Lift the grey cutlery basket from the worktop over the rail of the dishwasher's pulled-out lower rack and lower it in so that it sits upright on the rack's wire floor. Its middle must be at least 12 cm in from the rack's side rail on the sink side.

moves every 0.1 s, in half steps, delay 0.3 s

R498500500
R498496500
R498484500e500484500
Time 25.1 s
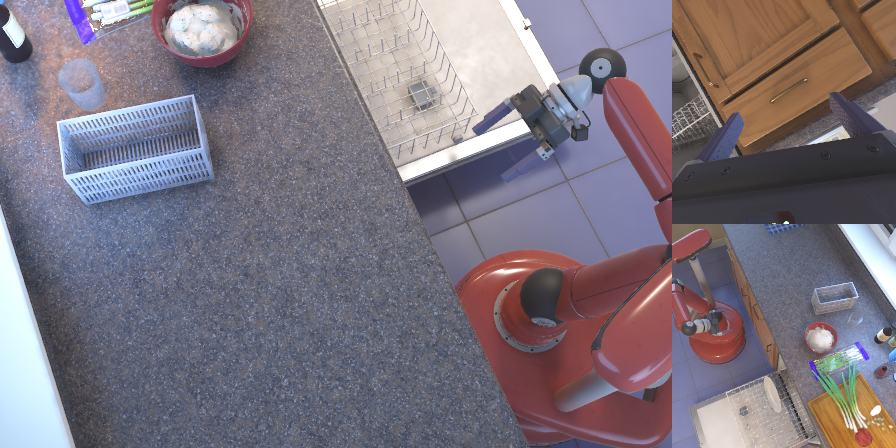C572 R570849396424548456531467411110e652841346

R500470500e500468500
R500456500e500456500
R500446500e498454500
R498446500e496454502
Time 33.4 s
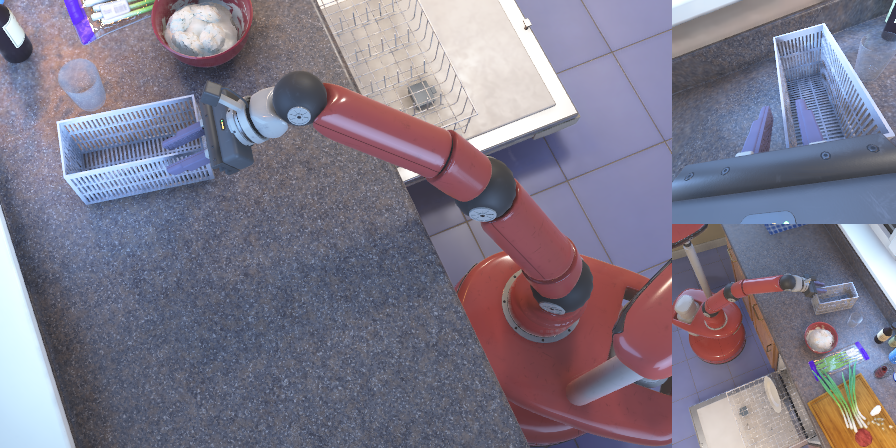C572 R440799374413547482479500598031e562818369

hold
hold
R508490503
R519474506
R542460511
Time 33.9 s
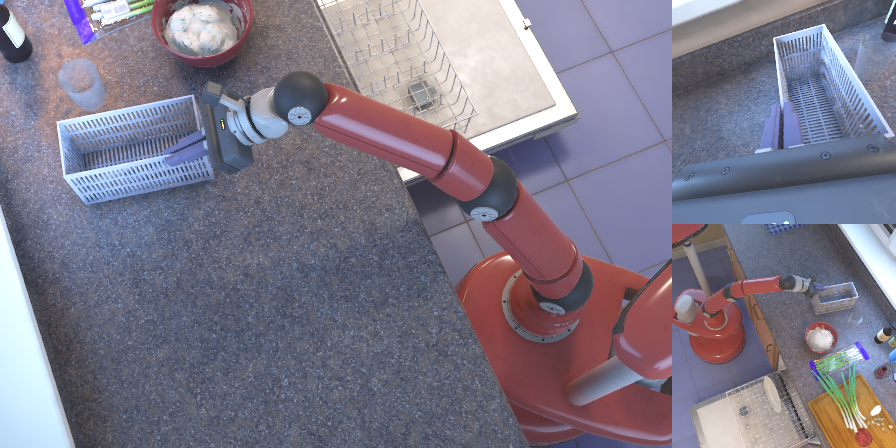C572 R440799374413546482479500598003e563818369

R569452517
R598458522
R618472525500502502500
R626486524
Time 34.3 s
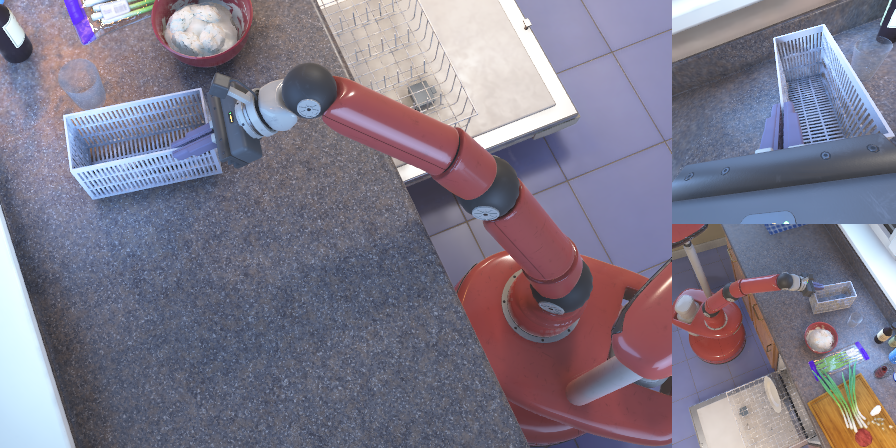C572 R445794375413547481479500598003e564817369

R628492526500502500500
R626494526500502500500
R627492528
R628490526
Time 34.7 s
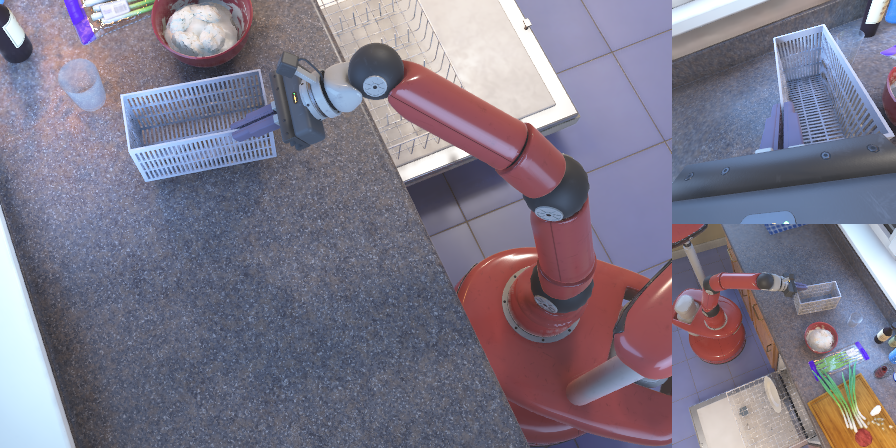C572 R469789380413546482480500598003e587807365

R628490526500502500500
R626490526
R626490526500502502500
R629492528
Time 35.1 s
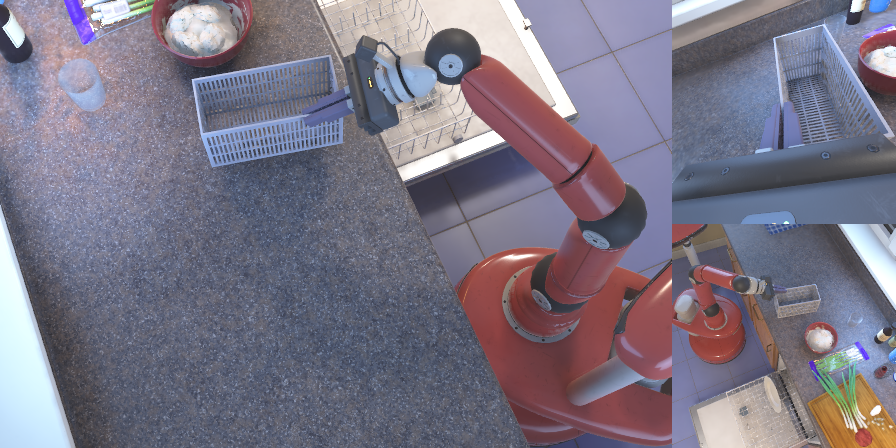C572 R495787385413545483481500598003e606803352

R631492528
R627492528502502500500
R627492528
R627494530500502500500
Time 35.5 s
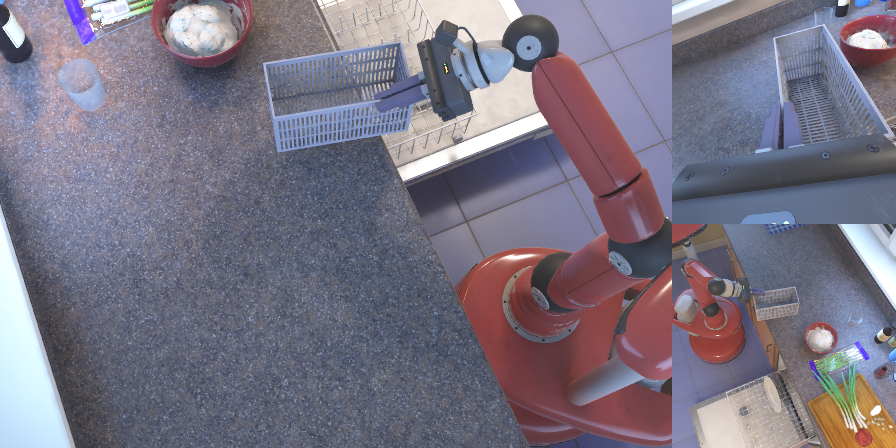C572 R522786390412545484482500598003e617804341

R625502534
R618518541500502500500
R609536551
R591558563
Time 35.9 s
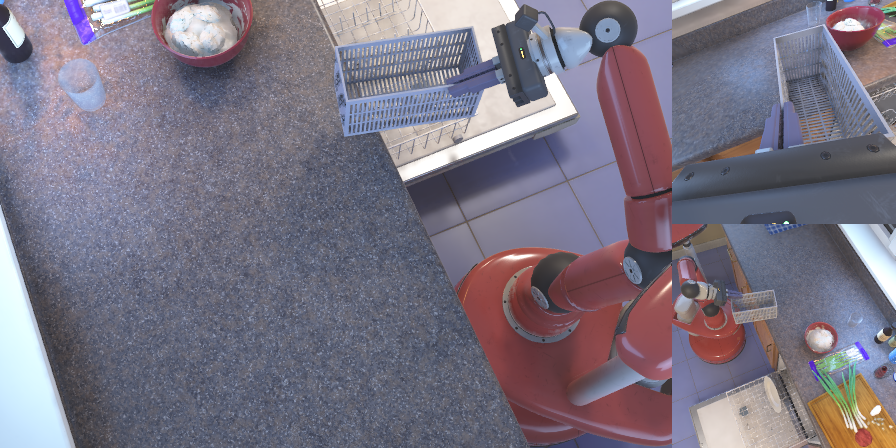C572 R548784396412544485483500599003e622805335

R568580572500502498500
R542596575
R520604574
R503608572
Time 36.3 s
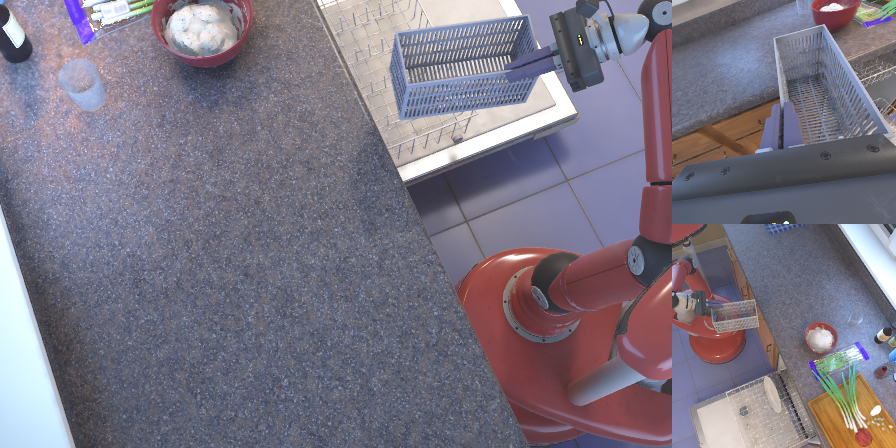C572 R570793406411544486484500599003e624805336

R495610571
R493610567500502498500
R493608567
R493608567
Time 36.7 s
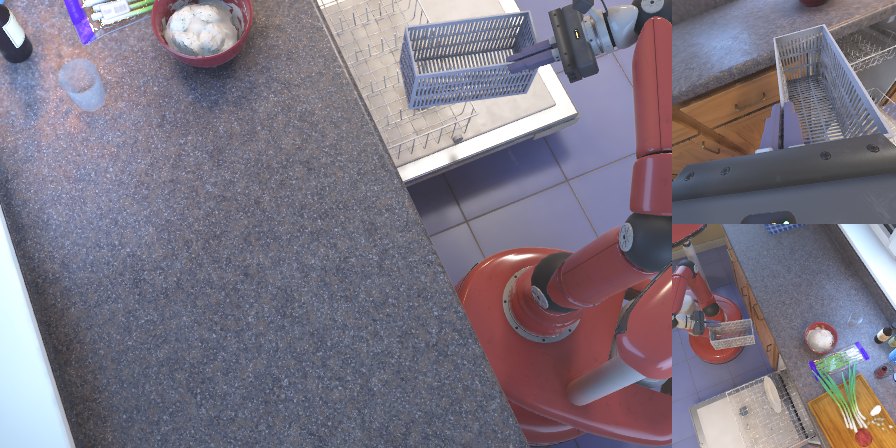C572 R573815422411544486485500599003e621804343

R493610567
R493608567
R493608567
R492608566
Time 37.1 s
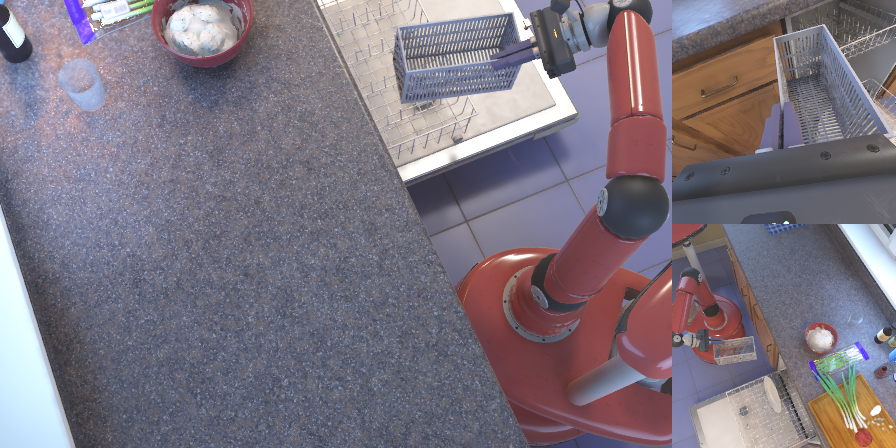C572 R572838436412545487485500599003e614803355

R492608564502500498500
R492608564502498498500
R490608562500496500500
R490610562500496500500
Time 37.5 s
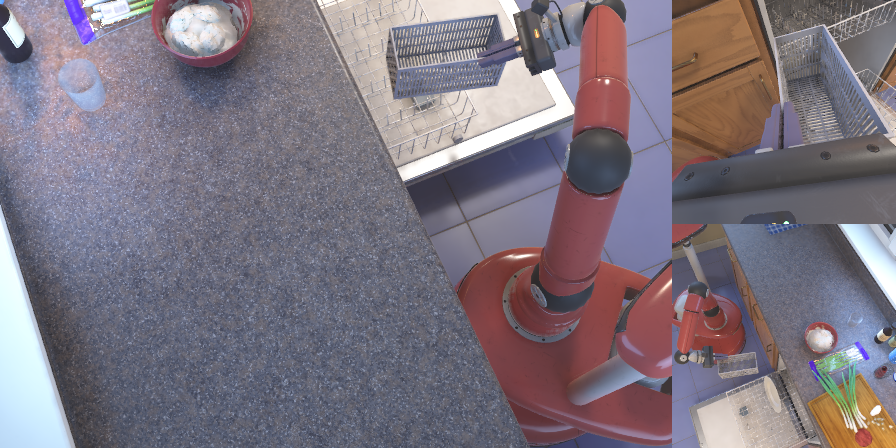C572 R570861450412545487485500599003e604806375

R490610560500494500500
R487608558502494500500
R487608558502492500500
R487608556500492500500
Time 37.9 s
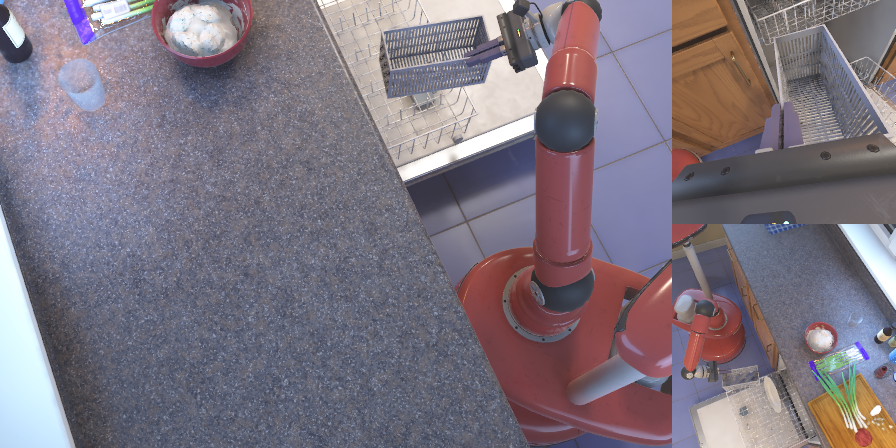C572 R568885463413546484483500598003e596816396

R485610556500490502500
R485610554500488502500
R485610554502488500500
R485606552502488500500e496610567
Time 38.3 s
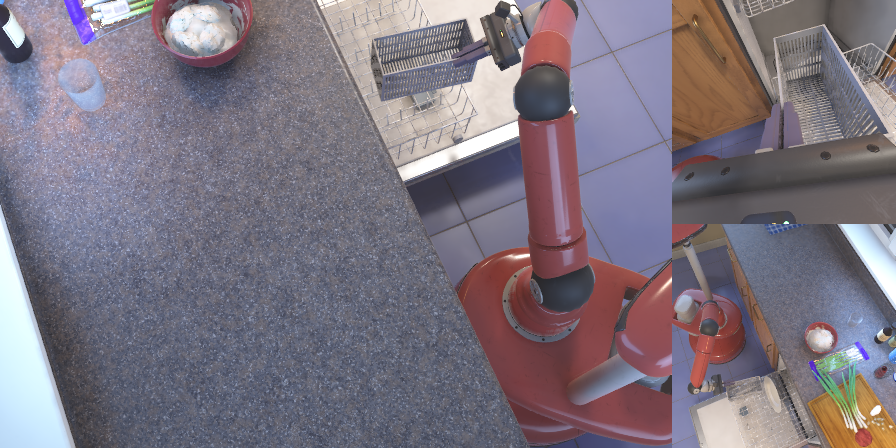C572 R565908476414546479476501597003e592832416

R484598546502488500500e497612559
R486580536500488500500
R491556525500492502500
R496530517500496502500
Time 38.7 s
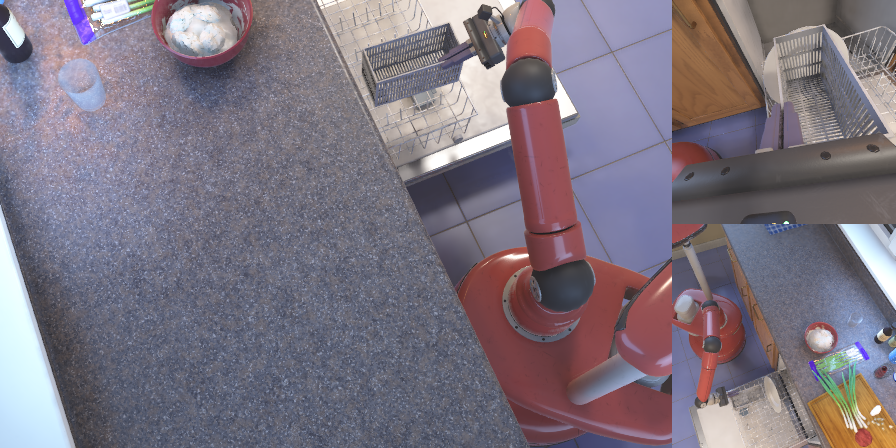C572 R562932487416546470467500594003e592854432

R499510506
hold
hold
hold
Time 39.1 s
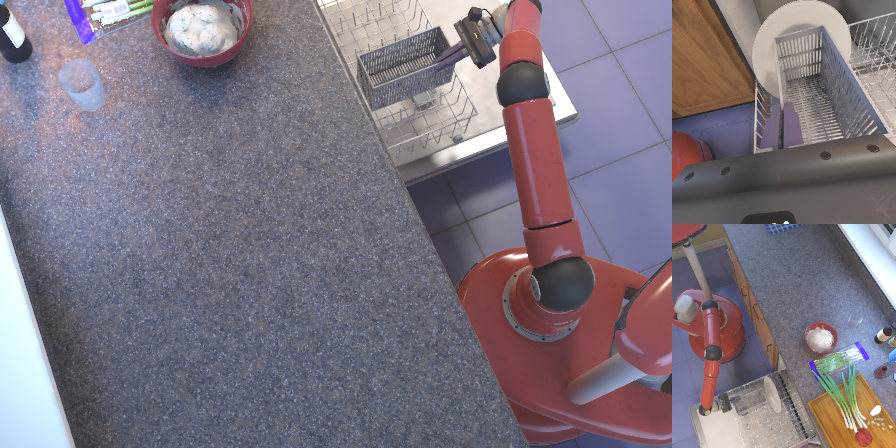C572 R560943492418546466462501592003e593870439

hold
hold
R498496498
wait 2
R500496498
hold
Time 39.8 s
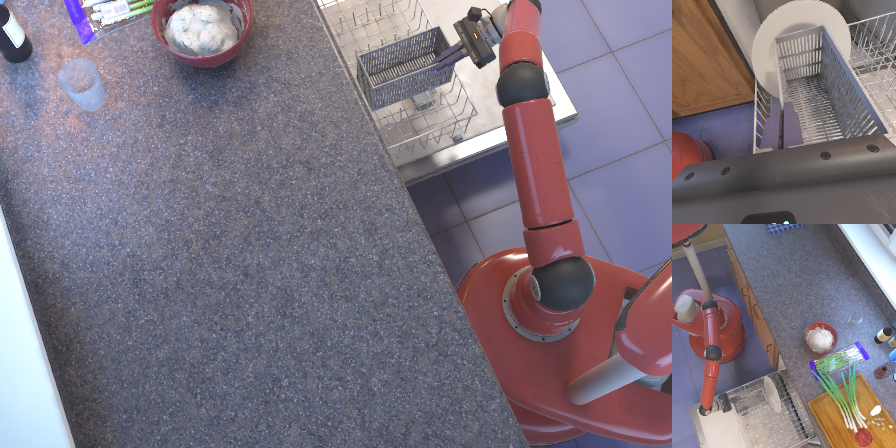C572 R560943492418546466462501592003e593870439

R502498498502500502500
R501508496504500503500
R501518496508500503500
R503528494511500505500
R503532494513500506500
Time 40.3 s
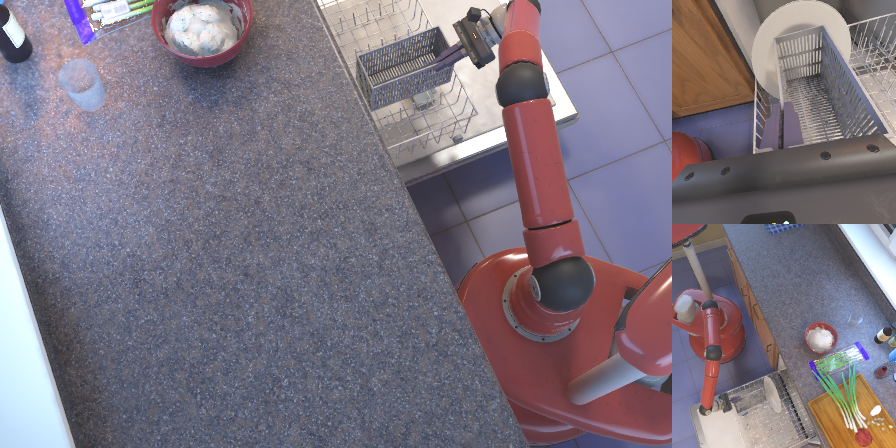C572 R560943492418546466462500592003e593869439

R503534494511500505500
R501530496508498503500
R501524496
R500518498
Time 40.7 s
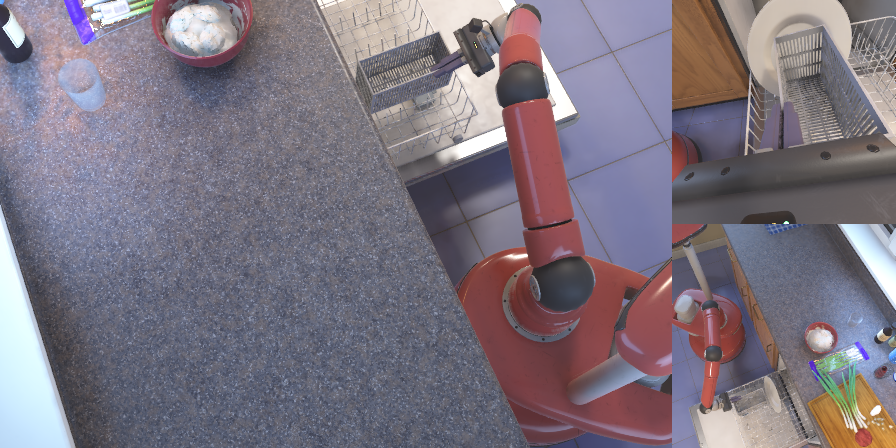C572 R560949491416546470462491592003e593871439

R500508500
hold
hold
hold
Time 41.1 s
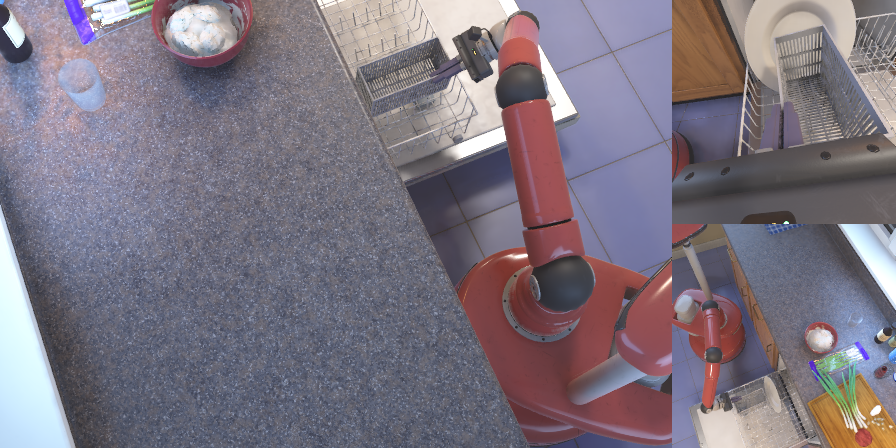C572 R560955491416546470461489592003e593874440

R502500498500502502500
R502504498
R502504498498500500500
R502502498496500501500
R500500500494500499500
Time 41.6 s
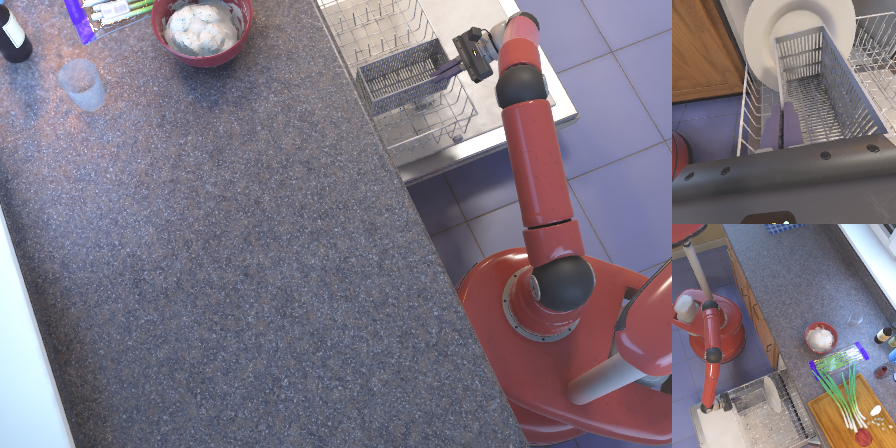C572 R560955491416546471462489592003e593874440

R498500502494500499500
R497500504492500497500
R499502506492500497500
R499506506492500497500
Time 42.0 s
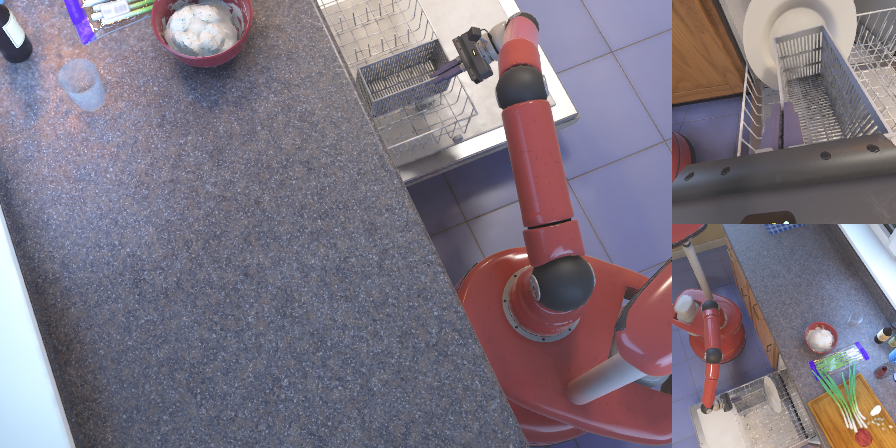C572 R560956491416546470462492592003e594876441

R499510506494500499500
R498506502
hold
hold
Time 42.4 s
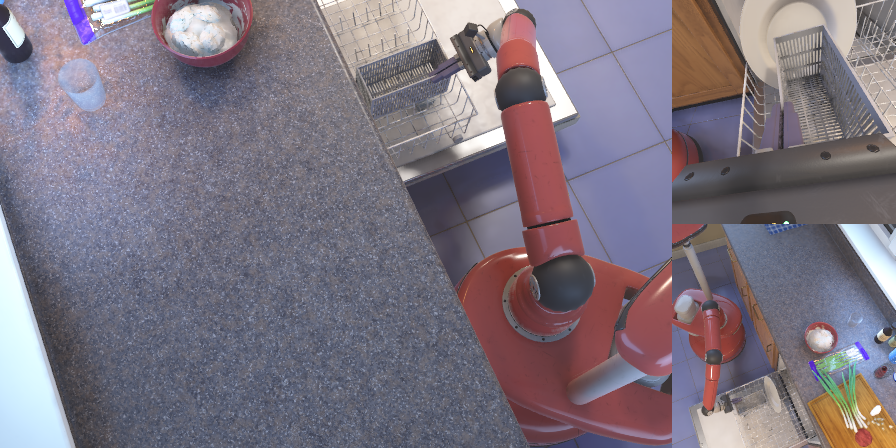C572 R560958492418546467462498592003e594879442

R498510500
R500526500
R500542500e499542504
R500546500
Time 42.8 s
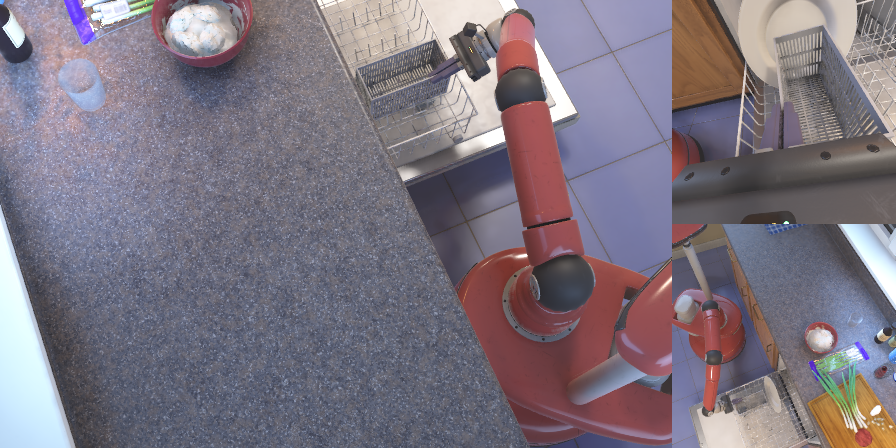C572 R559959493418546467462499592003e594881442

R498546500
R500538500500502500500
R500528500
R502520498
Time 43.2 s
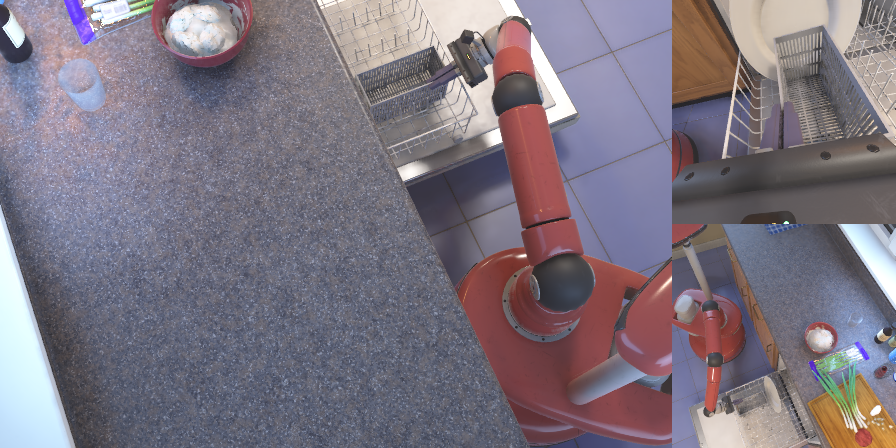C572 R559968493418546466462499592003e594888443

R502510500
hold
hold
hold
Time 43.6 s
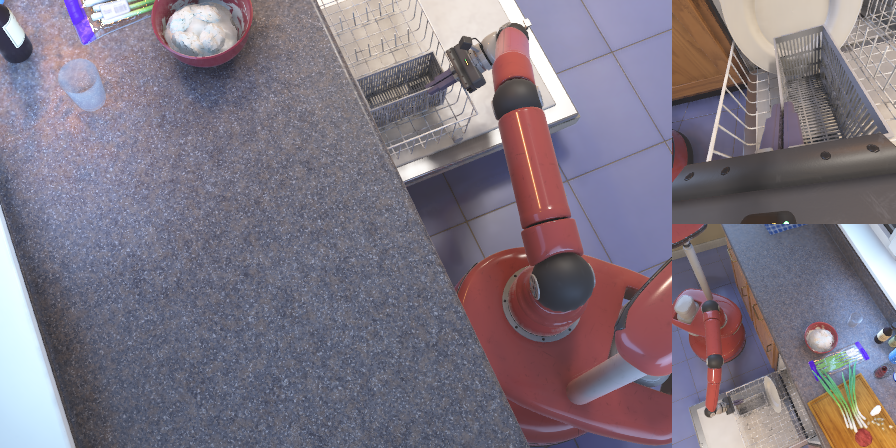C572 R559974493418546467463500593003e595894444

R500502498500500500540
R500502498500500500540
R500500498500500500540
R502496500500500500540
R502496500500500500536
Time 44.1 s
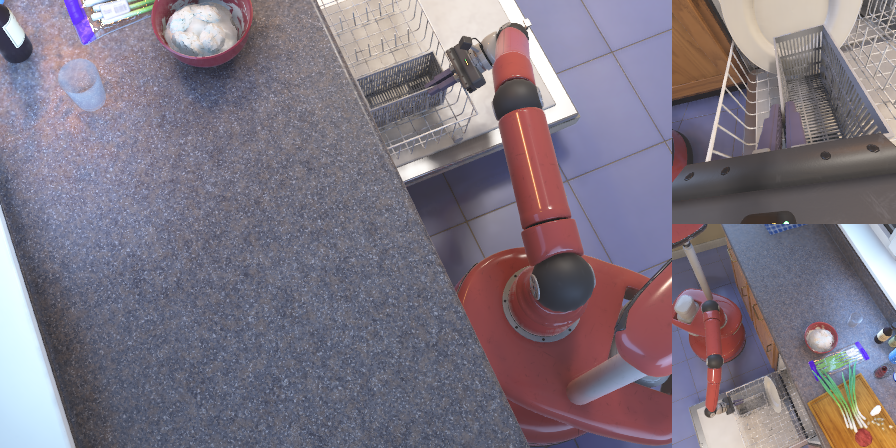C572 R559974493418546467463500593014e595894444

hold
R500498498
hold
R500488500
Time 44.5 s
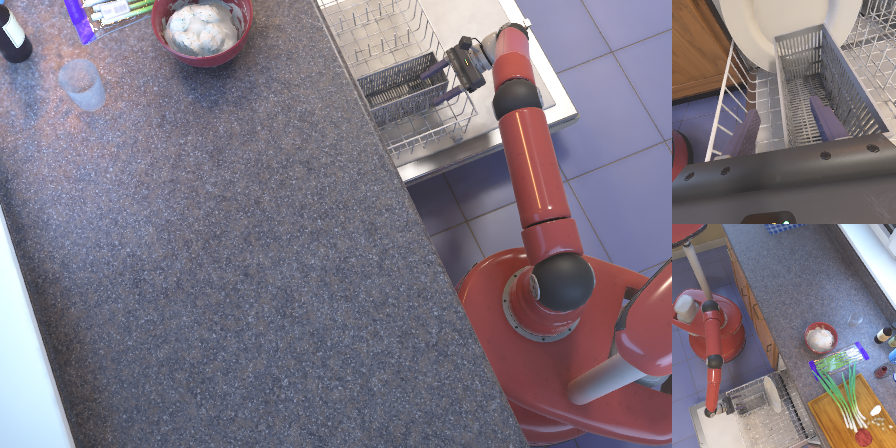C572 R559974493418546467462500593071e596895444

R504474499
R506454501
R508434501
R520420497
R535416491e505438493
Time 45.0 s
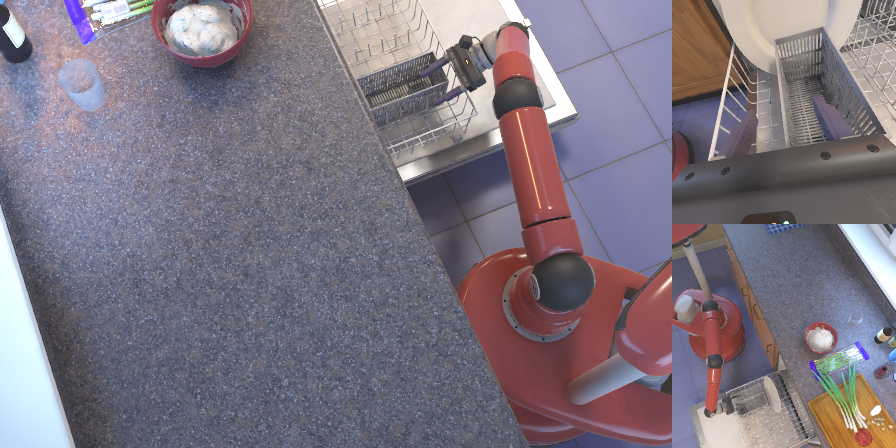C572 R559972493418546467463500593072e595893444

R549422488e509442491
R552428483e515444490
R548442484e531450492
R535458487e531462494
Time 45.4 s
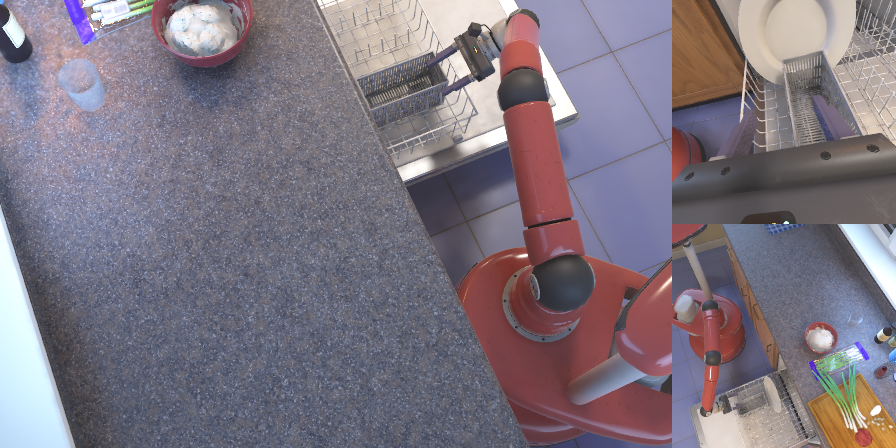C572 R564957493418546467463500593072e596880442

R521476491
hold
R502496498
hold
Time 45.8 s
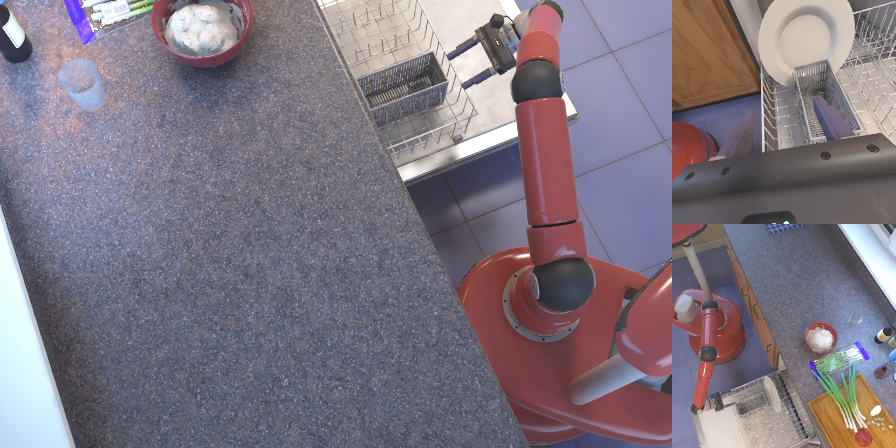C572 R573945490418546467463500593072e601869440

hold
hold
hold
hold
